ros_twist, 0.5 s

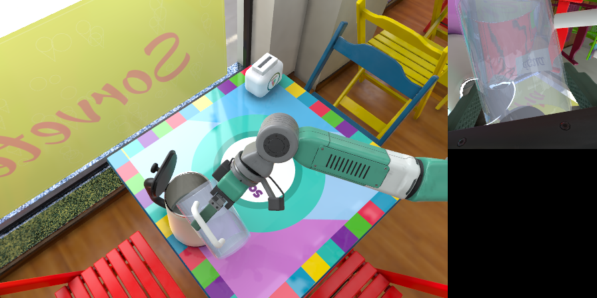R 640 -191 1026, 68 -13 -73, 72 32 62, 95. Base. Camera 755 38 1677, -31 -43 -85, -77 64 -4

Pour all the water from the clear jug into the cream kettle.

twist: {linear: {x: 0.000, y: -0.010, z: 0.002}, angular: {x: 0.28, y: -0.01, z: 0.00}}
gripper: {position: 0.082}
cmd_vel: {linear: {x: 0.000, y: 0.000}, angular: {z: 0.000}}
